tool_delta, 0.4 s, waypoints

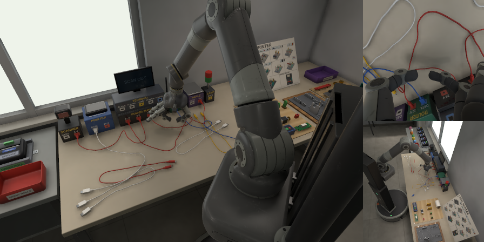R -56 744 923, -11 99 3, -99 -11 7, 23, tips 0 -25 158, 30 125 157, 0 22 160, -30 125 157. Base. Camera 816, -1 63 78, 100 2 0

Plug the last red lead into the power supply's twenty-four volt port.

R612508498500494557501t500499501i500500500m500500500r500500500 B500500500
